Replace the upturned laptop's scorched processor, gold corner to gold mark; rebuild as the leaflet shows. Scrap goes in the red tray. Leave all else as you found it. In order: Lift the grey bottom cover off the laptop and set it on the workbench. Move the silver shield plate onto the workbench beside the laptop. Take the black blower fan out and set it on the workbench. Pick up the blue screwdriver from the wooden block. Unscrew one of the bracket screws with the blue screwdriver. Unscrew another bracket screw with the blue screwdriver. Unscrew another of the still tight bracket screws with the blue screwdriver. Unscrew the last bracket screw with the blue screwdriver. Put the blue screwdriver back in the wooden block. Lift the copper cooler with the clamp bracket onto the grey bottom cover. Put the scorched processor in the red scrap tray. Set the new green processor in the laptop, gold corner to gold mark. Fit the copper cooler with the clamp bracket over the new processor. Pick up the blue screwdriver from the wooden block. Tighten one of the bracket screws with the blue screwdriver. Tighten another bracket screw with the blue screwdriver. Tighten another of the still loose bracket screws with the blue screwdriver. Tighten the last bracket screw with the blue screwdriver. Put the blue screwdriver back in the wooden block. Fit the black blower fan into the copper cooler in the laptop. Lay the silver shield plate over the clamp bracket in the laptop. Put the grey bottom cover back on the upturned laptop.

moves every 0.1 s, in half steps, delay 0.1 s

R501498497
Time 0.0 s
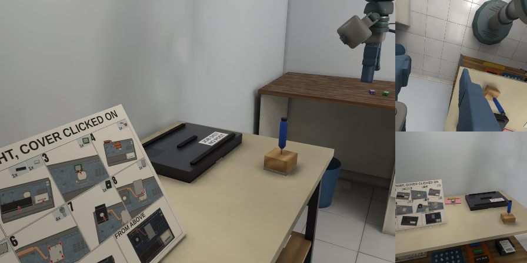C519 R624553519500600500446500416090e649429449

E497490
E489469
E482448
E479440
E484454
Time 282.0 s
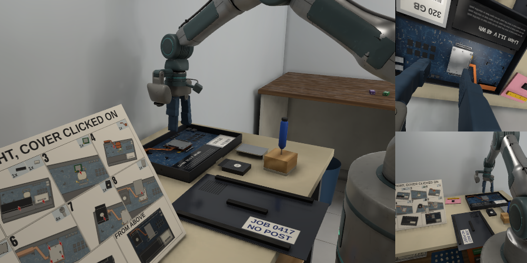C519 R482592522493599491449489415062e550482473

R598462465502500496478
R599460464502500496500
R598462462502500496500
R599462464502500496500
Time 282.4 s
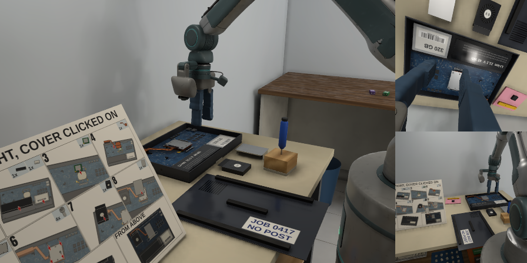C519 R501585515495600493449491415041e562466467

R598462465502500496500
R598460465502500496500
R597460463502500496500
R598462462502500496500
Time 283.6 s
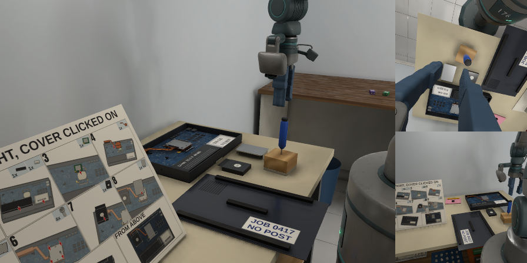C519 R557564495498600500449499414040e602439436

hold
hold
hold
R490510480502500503500
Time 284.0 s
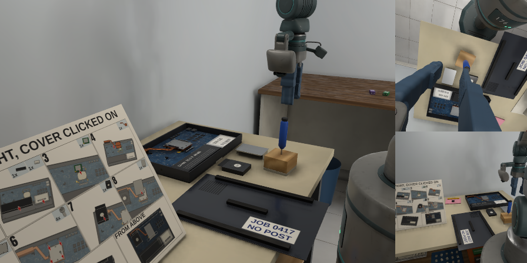C519 R561563494500600500449500414040e604438434

R478526464504500507500
R475542459506500506500
R481552469505500504500
R490560483
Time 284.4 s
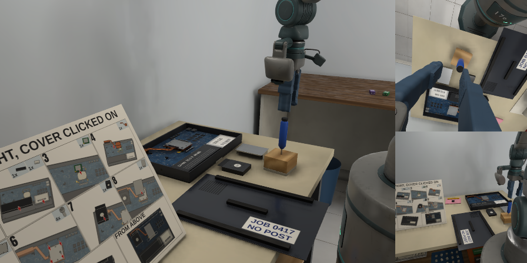C519 R557567489497600502449500414040e603438433

R496562493
R502556499
R503546501
R505538501
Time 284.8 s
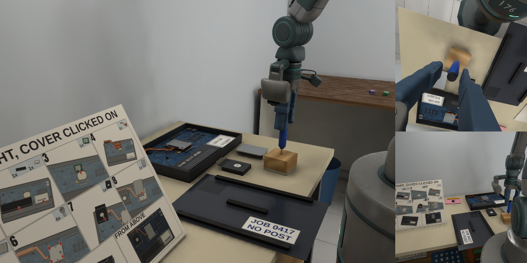C519 R556580487496600503449501414040e596441440

R504532502
R504520502
hold
hold
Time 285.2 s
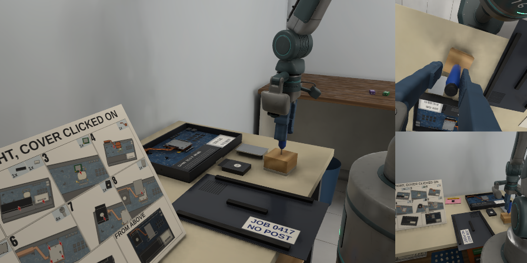C519 R556587488496600503449500414040e592443446

R501496497500500500460
hold
hold
hold
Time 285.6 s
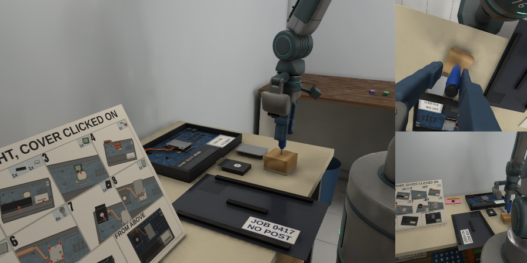C519 R556587488496600503449500414034e593443446

hold
hold
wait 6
R502480499
R502462499
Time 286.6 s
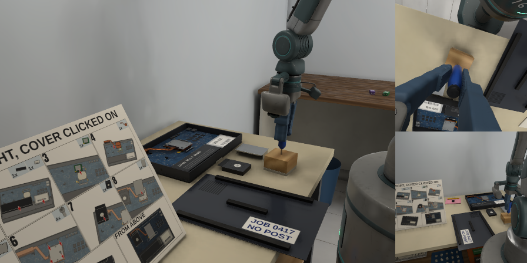C519 R556587488496600503449500414021e592443446

R501448497
R501448497
R499450498
R500458500
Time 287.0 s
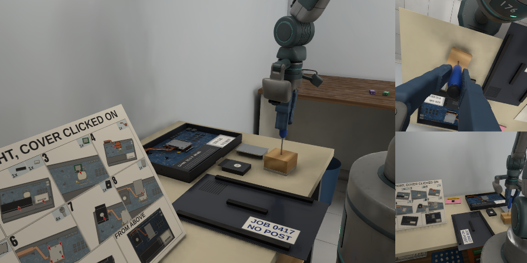C519 R556577488496600503449500414021e598440440

R502474499
hold
hold
hold
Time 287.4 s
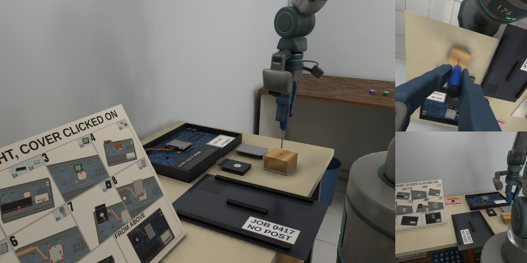C519 R556573488496600503449500414021e601439436

hold
R479498508498464497500
R455500518496426493500
R430504531498406492500
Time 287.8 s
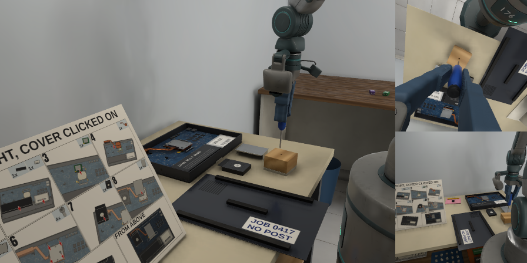C519 R554573489497600502462500407021e600439437

R422506537499406496500
R417504542500406500500
R415504544500406502500
R416504547502406502500
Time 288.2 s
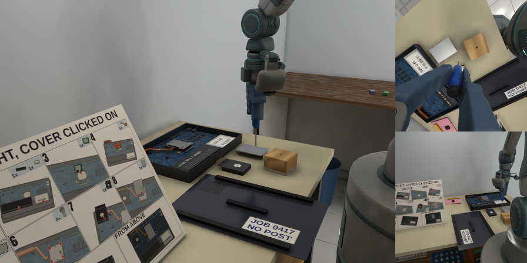C519 R538574497500600499527499404021e588444446

R414504547501406503500
R415504548501406503500
R414504549500406503500
R413504550503406503500
